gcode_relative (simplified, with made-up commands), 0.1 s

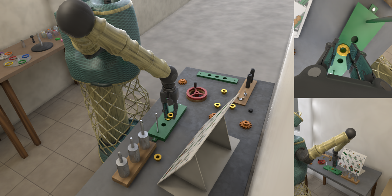R 542 -229 85, 1 1 -100, -97 -24 -1, 31. Base. Camera 982 -1028 862, -47 65 -59, 85 52 -10

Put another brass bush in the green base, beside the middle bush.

G91 G1 X-6.0 Y-8.1 Z-7.4 A-0.3 B0.0 C0.3 S0.0
